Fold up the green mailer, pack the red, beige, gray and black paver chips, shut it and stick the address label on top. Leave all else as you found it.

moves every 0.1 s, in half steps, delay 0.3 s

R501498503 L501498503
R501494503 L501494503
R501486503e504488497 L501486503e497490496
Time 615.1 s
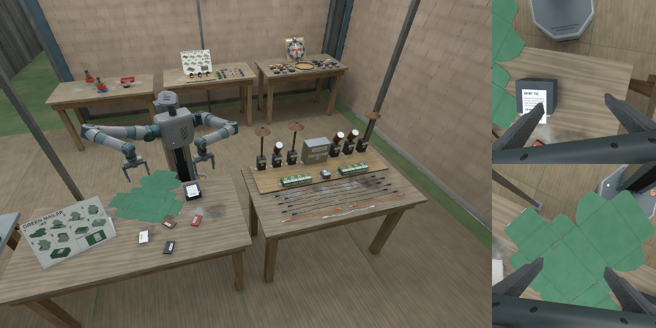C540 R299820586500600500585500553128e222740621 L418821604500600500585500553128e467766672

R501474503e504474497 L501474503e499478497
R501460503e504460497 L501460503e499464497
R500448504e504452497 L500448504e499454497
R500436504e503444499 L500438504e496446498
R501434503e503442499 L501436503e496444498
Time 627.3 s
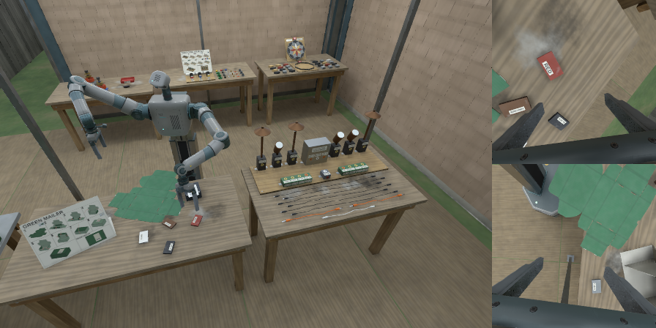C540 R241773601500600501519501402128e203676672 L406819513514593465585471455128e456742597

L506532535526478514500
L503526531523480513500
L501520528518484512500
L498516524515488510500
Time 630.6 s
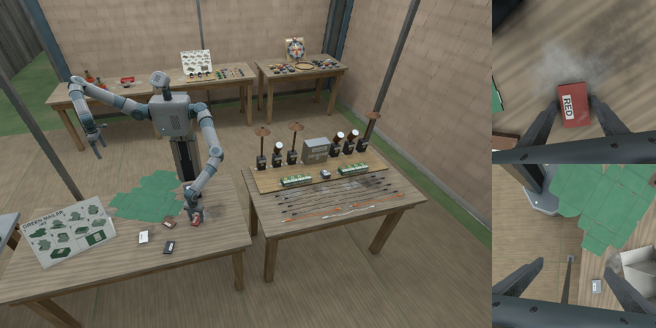C540 R241772601500600501519501402128e203677672 L408865524500600500597500477072e444773597

L502498501500500500490
L502498501500500500490
L502498501500500500490
hold
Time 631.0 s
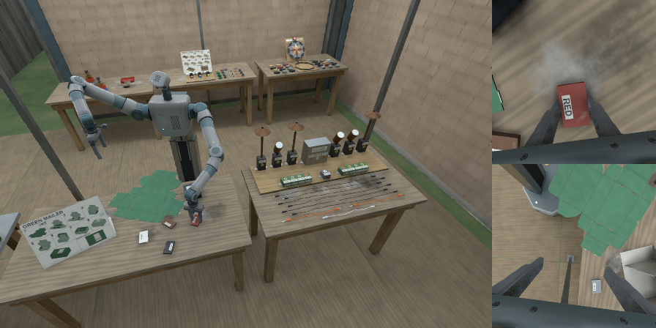C540 R241772601500600501519501402128e203677672 L408865524500600500597500477054e445773597

L501498503
L501494503
L501468507500498500500
L498438515500496500500
L495414545499492502500
L491408579499488502500
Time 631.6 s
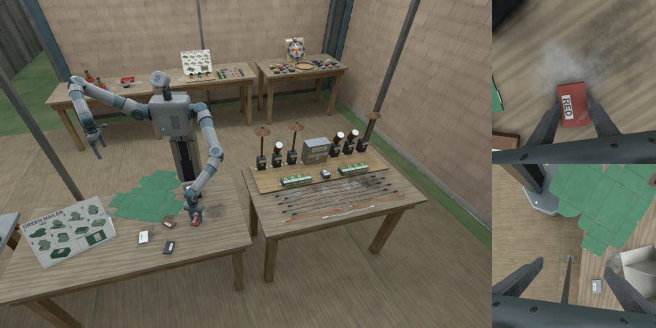C540 R241772601500600501519501402128e203677672 L408865523500600500597500477054e444773597

L487408607502486501500e586454531
L484410617502486501500
L483414623504486502500
L483418623502486501500
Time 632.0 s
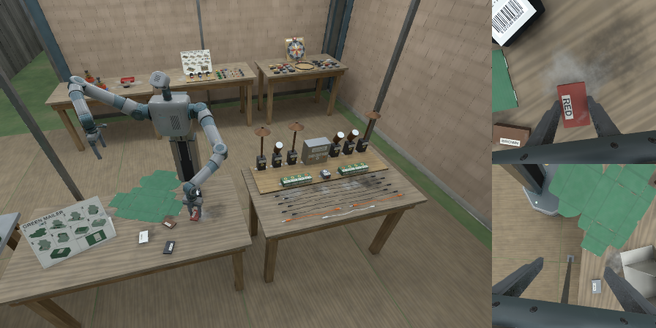C540 R241773601500600501519501402128e203677672 L407853530500600499598500481054e454767600

L483418623502486501500
L483418623503486499500e548466529
L482418625504486500500e541464525
L482420625504486500500e532464520
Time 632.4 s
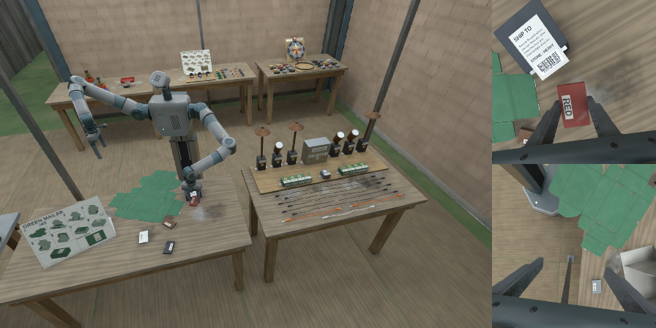C540 R241772601500600501519501402128e203677672 L404839550500600499599500490054e468760606

L483424618502490501500e529464518
L485432606502494501500
L492454573
L495476538
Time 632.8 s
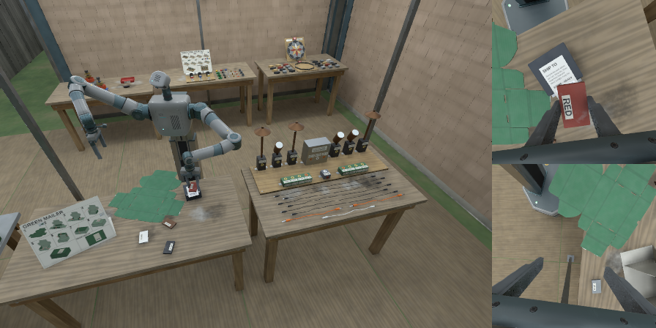C540 R241772601500600501519501402128e203677672 L401825571500600499600500498054e476754611

hold
hold
hold
hold
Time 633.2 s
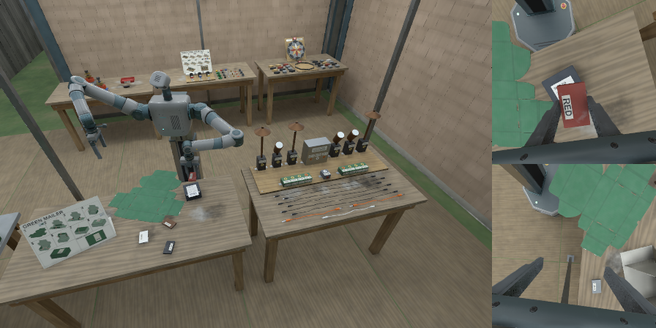C540 R241772602500600500519500402128e203677672 L399816585500600499600500501054e479749614

hold
hold
L499498502
hold
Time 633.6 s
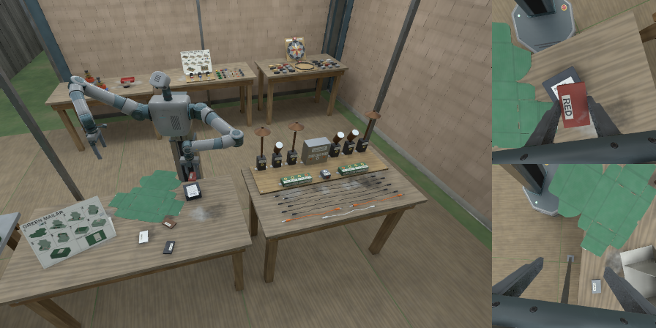C540 R241772601500600501519501402128e203677672 L399816585500600500600500501054e479749613

hold
L501496503
hold
hold
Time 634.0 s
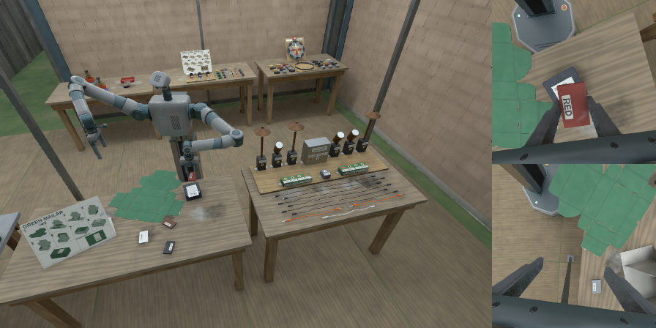C540 R241772601500600501519501402128e203677672 L399816585500600500600500501054e479749613

L501498503 B497500500
B488500502
B474501505
B461501507
B450501509
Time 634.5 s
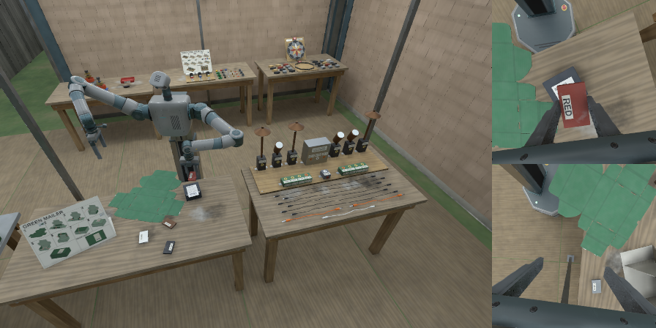C540 R241772601500600501519501402128e203677673 L399816585500600500600500501054e479749614

B442501511
B438501512
B437501511
B439501511
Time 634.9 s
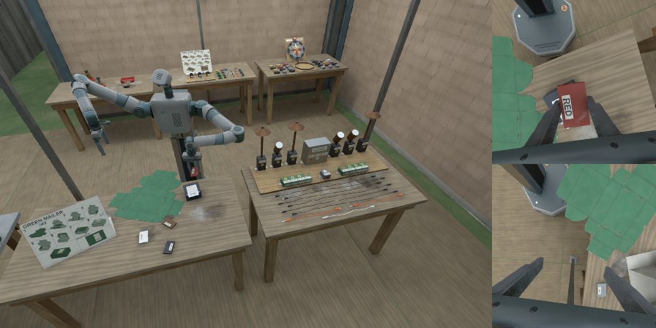C540 R243773612500600501520501402128e203677686 L400816597500600500600500502054e481749631

B444501511
B451501509
B461501507
B474501505
